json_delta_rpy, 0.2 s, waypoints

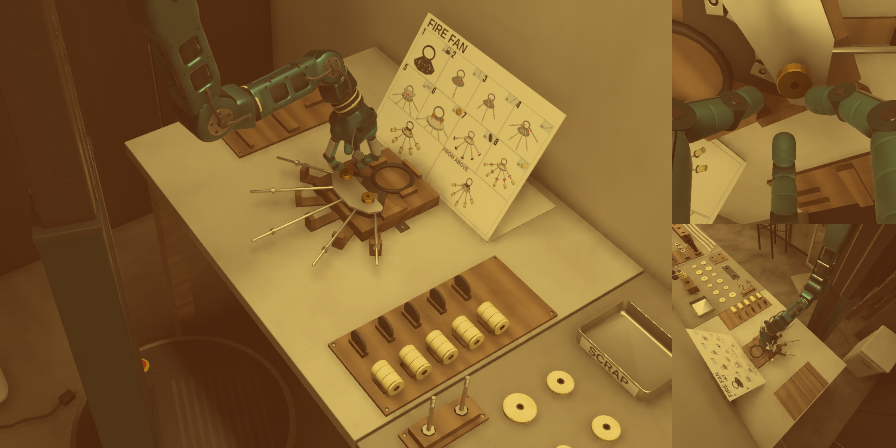R 432 133 94, 2 17 -99, -76 64 10, 34, tips 0 -25 152, 22 13 153, -22 12 153. Base. Camera 14 -1200 1324, 20 67 -71, 96 -27 1

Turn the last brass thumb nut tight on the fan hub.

{"arm": {"position": {"x": -5.8, "y": -4.8, "z": -5.5}, "rotation": {"roll": -5.7, "pitch": -1.4, "yaw": 24.9}, "thumb": {"thumb_x": 0.0, "thumb_y": 0.5, "thumb_z": 0.1}, "index": {"index_x": -0.1, "index_y": -0.1, "index_z": -0.3}, "middle": {"middle_x": -0.3, "middle_y": 0.0, "middle_z": 0.0}}, "base": {"forward": -0.2, "left": 0.0, "turn_left": 0.0}}
